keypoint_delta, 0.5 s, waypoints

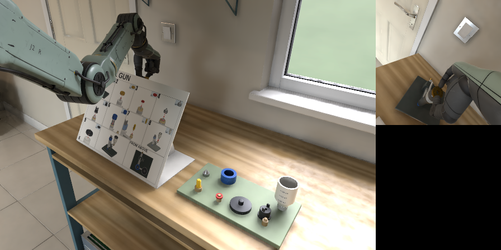R -165 383 1063, -3 100 -2, 40 3 92, 14, tips 22 33 129, 23 78 131, 8 54 76, -14 51 67. Camera 565, 1 49 87, 100 -2 0

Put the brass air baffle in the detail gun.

R501506504502499504491500478t501510496i502486494m500500500r500500500
